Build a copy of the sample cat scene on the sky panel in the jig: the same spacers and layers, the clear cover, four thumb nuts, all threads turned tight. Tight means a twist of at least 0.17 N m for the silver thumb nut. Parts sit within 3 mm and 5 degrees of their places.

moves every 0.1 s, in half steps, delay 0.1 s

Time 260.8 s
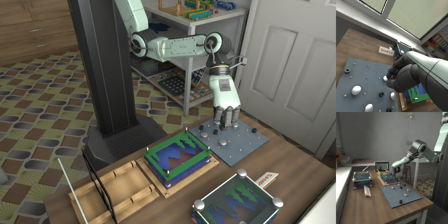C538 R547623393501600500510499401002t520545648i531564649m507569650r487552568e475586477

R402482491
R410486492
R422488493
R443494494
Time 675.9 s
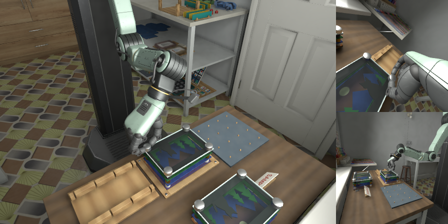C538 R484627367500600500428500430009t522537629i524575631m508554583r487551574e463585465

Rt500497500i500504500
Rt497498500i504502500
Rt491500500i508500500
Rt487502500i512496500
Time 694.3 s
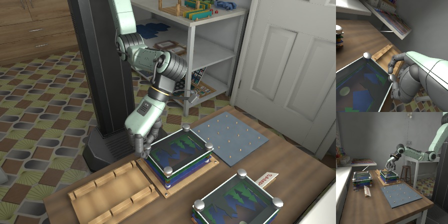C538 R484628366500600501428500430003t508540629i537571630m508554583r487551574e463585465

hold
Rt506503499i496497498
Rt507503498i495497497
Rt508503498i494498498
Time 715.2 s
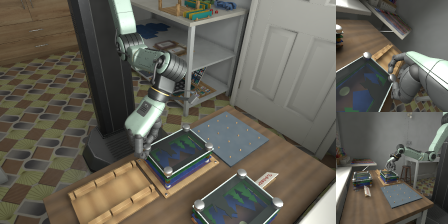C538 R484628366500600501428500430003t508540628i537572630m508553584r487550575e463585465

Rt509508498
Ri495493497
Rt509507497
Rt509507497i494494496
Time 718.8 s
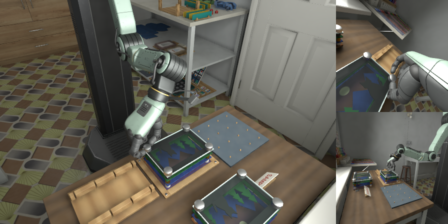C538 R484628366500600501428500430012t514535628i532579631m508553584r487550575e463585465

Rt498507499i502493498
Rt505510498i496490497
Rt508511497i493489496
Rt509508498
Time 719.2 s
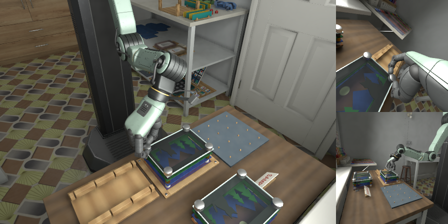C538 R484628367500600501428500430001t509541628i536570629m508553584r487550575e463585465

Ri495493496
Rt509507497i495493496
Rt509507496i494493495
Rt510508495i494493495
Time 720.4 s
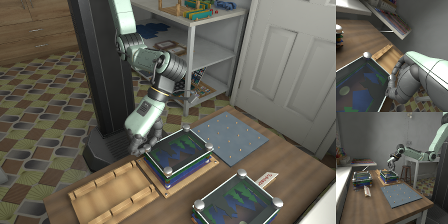C538 R484628367500600501429500430011t522535628i524578630m508553584r487550575e463585465

Rt491500500i509500500
Rt487502500i512496500
Rt488504500i511494500
Rt495506500i505493499
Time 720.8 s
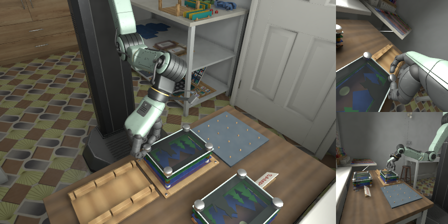C538 R484628366500600501428500430010t511536628i535577630m508553584r487550575e463585465

Rt502509499i497491498
Rt507512497i493489496
Rt509509498
hold
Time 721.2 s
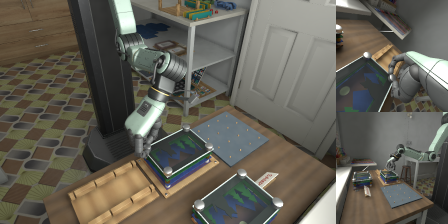C538 R484628367500600500428500430001t509542628i535570630m508553584r487550575e463585465

Rt509507497i495493496
Rt510507497i494493496
Rt511507496i494493496
Rt511507496i494493496
Rt511508496i494493495
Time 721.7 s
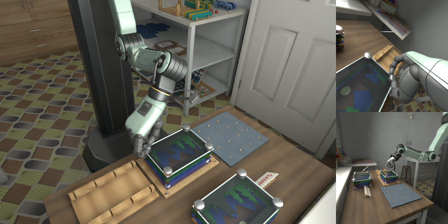C538 R485628366500600500429500430003t513540629i532572631m508553584r487550575e463585465

Rt509509496
Rt507509496i497492495
Rt503498500i497502499
Rt502497500i498505500
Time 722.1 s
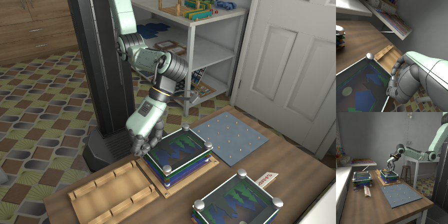C538 R485628366500600500429500430005t521538628i526573631m508553584r487550575e463585465

Rt501496500i499507500
Rt498497500i502505500
Rt492500500i507501500
Rt487502500i511497500
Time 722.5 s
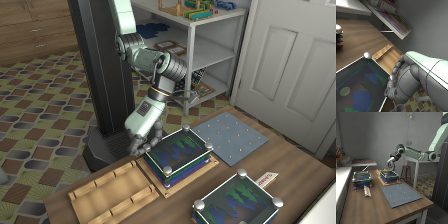C538 R484628367500600501428500430013t523534628i524579630m508553584r487550575e463585465

Rt487504500i512495500
Rt492505500i507494500
Rt499508499i500493498
Rt506511498i495490497
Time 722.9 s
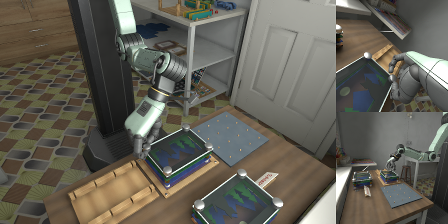C538 R484628366500600501428500430007t508538628i538575630m508553584r487550575e463585465

Rt508512497i494489496
Rt509508498i496493498
Rt509508497i495494497
Rt510508496
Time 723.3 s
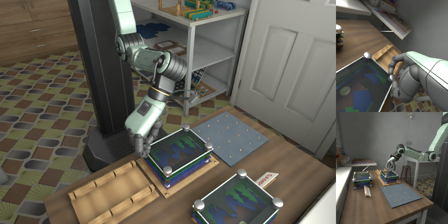C538 R484628367500600500428500430001t510541629i535569630m508553584r487550575e463585465

Rt510508496i495494496
Rt511508496i495494496
Rt511508495i494494495
Rt509509495i494493495
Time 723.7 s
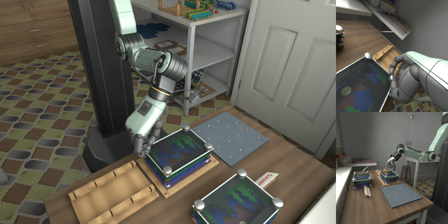C538 R485628366500600500429500430004t515539629i532572631m508553584r487550575e463585465

Rt507508496
Ri498493496
Rt502498500i498504500
Rt502496500i499508500
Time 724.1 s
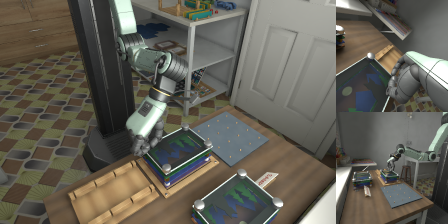C538 R485628366500600500429500430005t521538628i525572630m508553584r487550575e463585465

Rt498494501
Rt494497500i505504500
Rt489501500i510499500
Rt486503500i512495500
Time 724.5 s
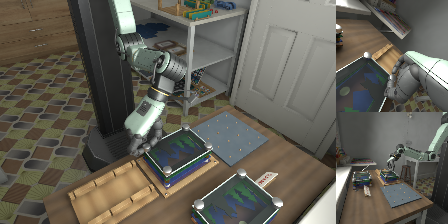C538 R484628366500600501428500430013t522534628i525580630m508553584r487550575e463585465

Rt489505500i509494500
Rt496506500i503493500
Rt504510498i497491498
Rt508512497i494489496
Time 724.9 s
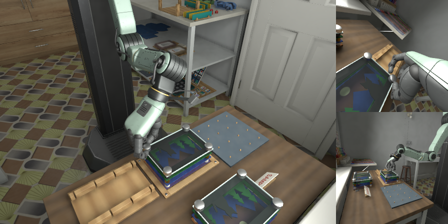C538 R484628366500600501428500430005t508539628i538573630m508553584r487550575e463585465

Rt509509498i495492497
Ri495494497
Rt509507496
Rt510508496i495494496
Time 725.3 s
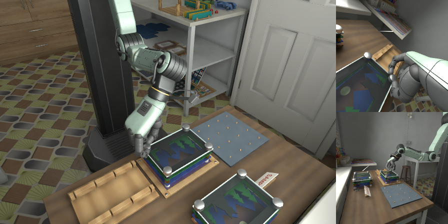C538 R484628367500600500428500430001t510541629i535570630m508553584r487550575e463585465

Rt511508496i495494496
Rt511508496i494494496
Rt510509495i494493495
Rt508509495i495493495
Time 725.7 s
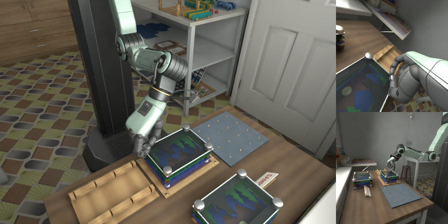C538 R485628366500600500429500430004t517539628i530572631m508553584r487550575e463585465

Rt506508496
Rt502498500i498503500
Rt501496501i499507501
Rt498493501i499509501
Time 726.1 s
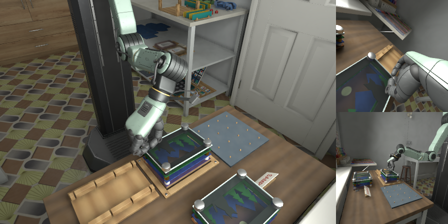C538 R485628366500600500429500430002t525541627i525571629m508553584r487550575e463585465

Rt495496500i502505500
Rt491500500i508501500
Rt487502500i512497500
Rt487504500i511495500
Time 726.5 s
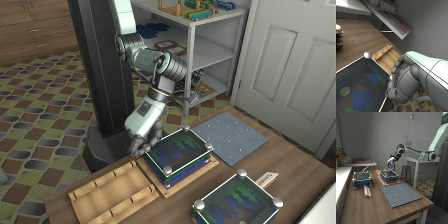C538 R484628366500600501428500430013t519534628i527579630m508553584r487550575e463585465

Rt493505500i506494500
Rt501508499i499492499
Rt507511498i495489497
Rt508512497i494489496
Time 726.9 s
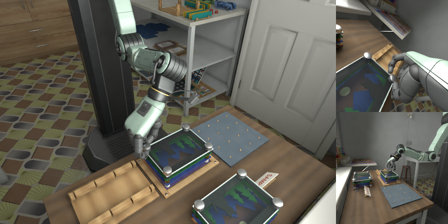C538 R484628367500600501428500430004t508539628i537572630m508553584r487550575e463585465

Rt508508498i495493497
Rt509508497i495494496
Rt510507496i495494496
Rt511508496i495494496
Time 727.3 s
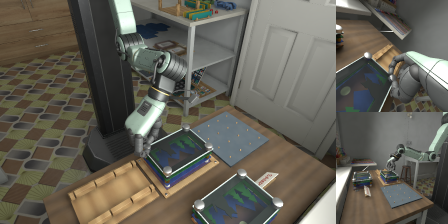C538 R484628367500600500428500430002t510541629i534570630m508553584r487550575e463585465

Ri494494495
Rt510509495i494494495
Rt509509495i495493495
Ri497493496
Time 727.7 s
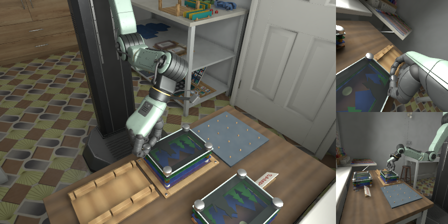C538 R485628366500600500429500430004t518539628i528573631m508553584r487550575e463585465

Rt505509496
Rt501497500i498505501
Rt501495500i499508500
Rt497494501i501509501
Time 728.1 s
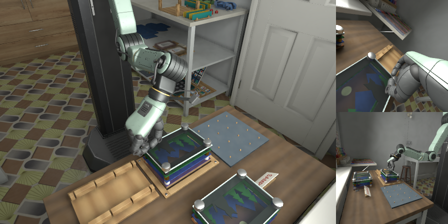C538 R485628366500600500429500430002t525541627i525571629m508553584r487550575e463585465

Rt493498500i506504500
Rt488501500i511498500
Rt486503500i512495500
Rt490505500i508494500
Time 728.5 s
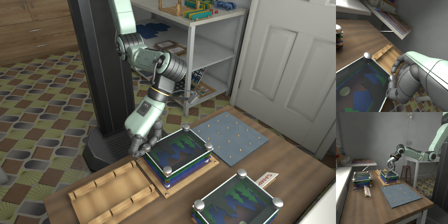C538 R484628367500600501428500430012t517535628i531579630m508553584r487550575e463585465

Rt497507499i501493499
Rt505510498i496490497
Rt508512497i494489496
Rt509509498i495493497
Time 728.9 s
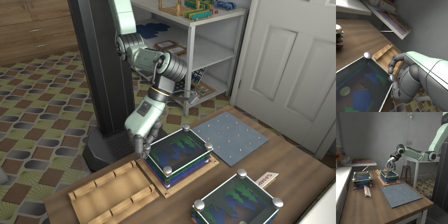C538 R484628367500600501428500430002t509540628i536570629m508553584r487550575e463585465

hold
Rt510507496i495494496
Ri495494496
Rt511508496i494494496
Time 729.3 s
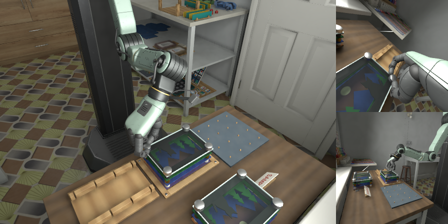C538 R485628367500600500428500430002t511540629i534570630m508553584r487550575e463585465

Rt511508496i494494496
Rt510509496i495493496
Rt508509496i496493496
hold
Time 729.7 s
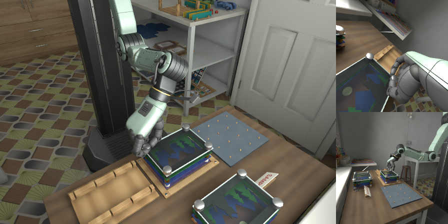C538 R485628366500600500429500430004t520539628i528572631m508553584r487550575e463585465

Rt501497500i497504500
Rt499494500i499508500
Ri499509501
Rt494497500i503505500
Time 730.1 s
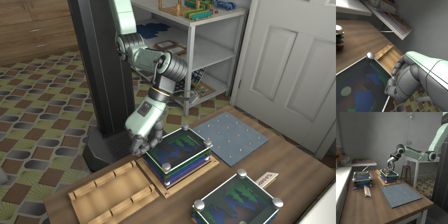C538 R485628366500600500428500430008t524537628i524575630m508553584r487550575e463585465

Rt490500500i509500500
Rt486502500i512496500
Rt488504500i511494500
Rt495506500i505493499
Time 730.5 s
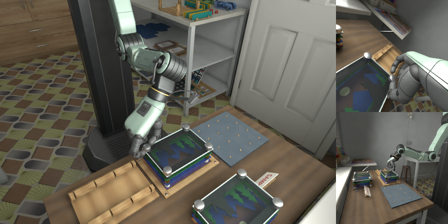C538 R484628366500600501428500430011t514535628i533579630m508553584r487550575e463585465

Rt503509499i498491498
Rt507512498i493489497
Rt509510498i494491497
Ri496494497
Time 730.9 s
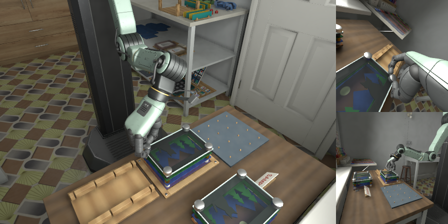C538 R484628367500600501428500430001t509541628i535569629m508553584r487550575e463585465

Rt509508496i496494496
Rt510508496i495494496
Rt510507496i494494496
Rt511508496i494494496
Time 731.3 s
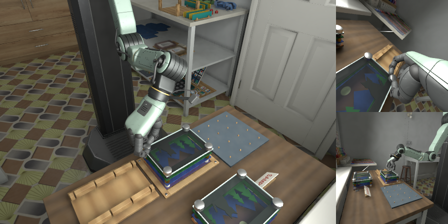C538 R485628367500600500429500430002t512540628i533571630m508553584r487550575e463585465

Rt511508496i495493495
Rt509508496i496493495
hold
Rt503508496
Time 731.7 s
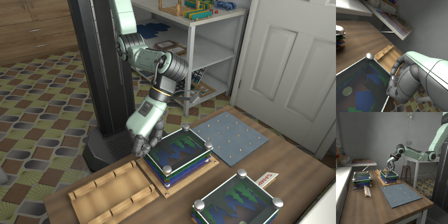C538 R485628366500600500429500430004t521539628i527572630m508553584r487550575e463585465

Rt502504498i499498498
Rt501499500i498505500
Rt501496500i498508500
Rt501496500i499507501
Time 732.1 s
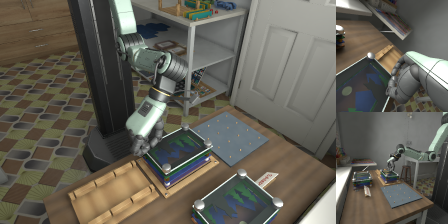C538 R485628366500600500429500430006t522538628i525573629m508553584r487550575e463585465

hold
hold
hold
hold
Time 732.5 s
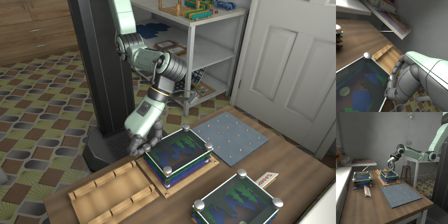C538 R484628366500600501428500430013t523534628i524580630m508553584r487550575e463585465

Rt499498501i499500500m500500504r500499503
Rm500500506r500499505
Rt500499501r500499504
hold
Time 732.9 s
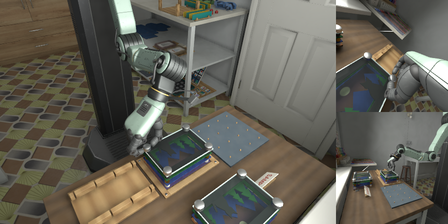C538 R484628366500600501428500430015t522532629i523580630m508553589r487549579e463585465

R499500502
hold
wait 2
Rt500503500i500498500
Rt500505500i501495501
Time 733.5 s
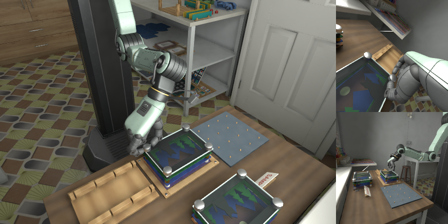C538 R484628367500600501428500430015t522533629i523580630m508553590r487549580e463585466

Ri501495500
Rt500501500i501495500
Rt500499499i500498499m500500499
Rt500503498i500495498m500499497r500500497
Rt501507496i501493496m500499496r500500496
Rt501508497i502492496m500500496
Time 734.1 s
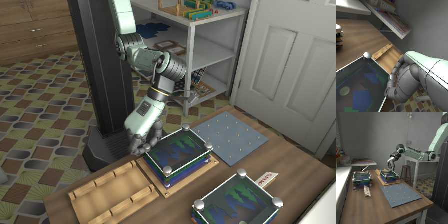C538 R484628367500600501428500430010t522535629i524576631m508553589r487549579e463585465

Rt501508497i502491496m500500496r500500497
Rm500500496r500500497
Rm500500496r500500497
Rm500500496r500501497
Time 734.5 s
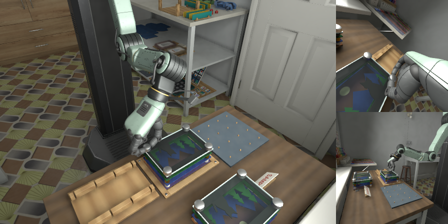C538 R484628367500600501428500430008t523537628i524575630m508552583r487549574e463585465

Rm500500496r500501497
hold
Rm500501497r500501497
hold
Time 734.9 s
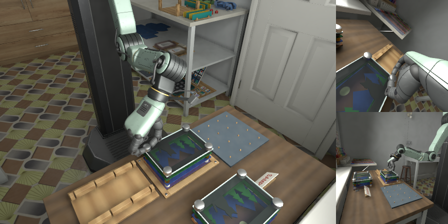C538 R484628367500600501428500430008t523537628i524575630m508552578r487550571e463585465

hold
Rm500501499r500501498
hold
hold
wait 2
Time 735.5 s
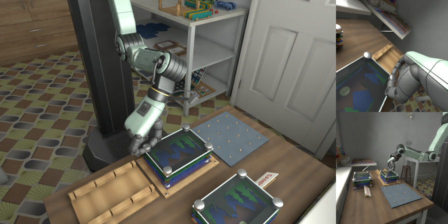C538 R484628367500600501428500430008t523537628i524575630m508554576r487551567e463585465

hold
Ri501493497m500500501r500500501
Rt500500499i500502499m500500502r500499502
Rt500497500i501505500m500500503r500499503
Rt496498500i505504500m500500503r500499503
Rt490500500i509500500m500500503
Rt487503500i512496500m500500503r500500502
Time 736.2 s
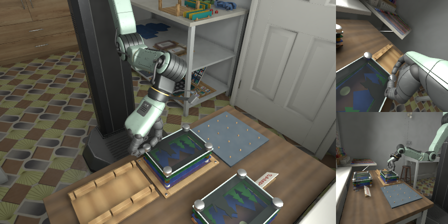C538 R484628367500600500428500430013t522535628i526579630m508554579r487550570e463585466

Rt489504500i510495500r500500502
Rt496506500i504493500
Rt503509499i497491498m500500501
Rt507512497i493489496r500500501
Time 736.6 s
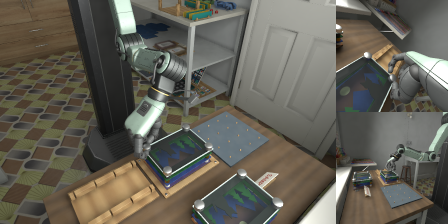C538 R484628367500600501428500430006t509539628i539574630m508554582r487550572e463585465

Rt508509497m500500501
Rt508508497
Rt509507497i495493496m500500501
Rt509507496i494493496r500500501
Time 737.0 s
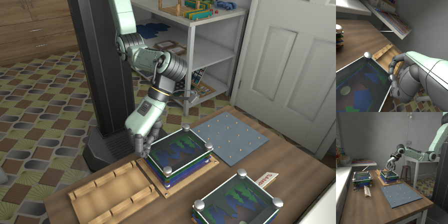C538 R484628367500600500428500430002t511541629i535570630m508554583r487550573e463585466

Rt510507496i493494496
Rt511508495i494493495
Rt510509496i494493495
Rt508509496m500500501
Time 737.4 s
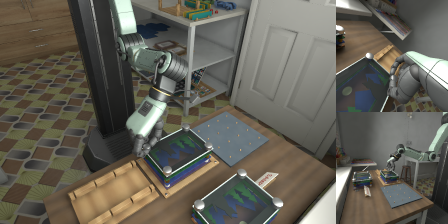C538 R485628366500600500429500430005t520539628i529572631m508554583r487550574e463585465

Rt507509497
Rt503498500i498503500
Rt499493501i498507501
Rt498492501i498509501
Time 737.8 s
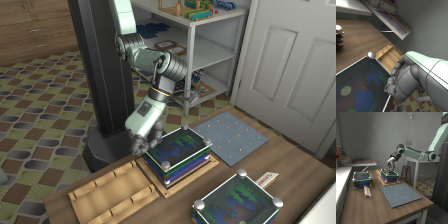C538 R484628366500600500428500430003t526541627i524572629m508554584r487550574e463585465

Rt496496500i501505500
Rt491499500i507501500
Rt486501500i512497500
R500500500t486504500i513495500
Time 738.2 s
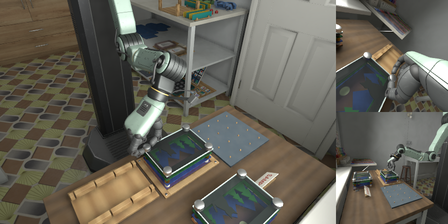C538 R484628367500600501428500430013t519535628i528579630m508554584r487550574e463585466

Rt492505500i508494500
Rt500508499i500492498
Rt506511498i495489497
Rt508512497i494489496
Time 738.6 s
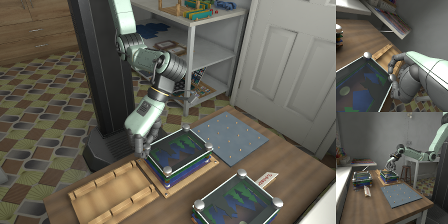C538 R484628367500600501428500430003t509540628i537571629m508554584r487550574e463585466

Rt508508498i495493497
Rt509507497i494494496
Rt510507497
Rt511507496i494494496
